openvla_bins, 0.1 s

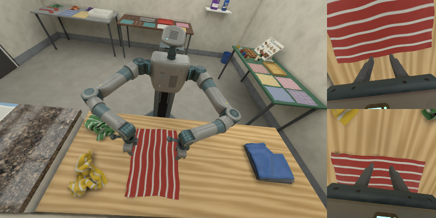R -213 276 820, -10 63 77, 7 -77 64, 54. L 93 313 834, -11 62 77, 7 -77 63, 54. Base. Camera 1752, 11 -63 -77

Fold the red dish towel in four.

127 130 131 128 128 128 107 129 130 131 128 128 128 107 128 128 128
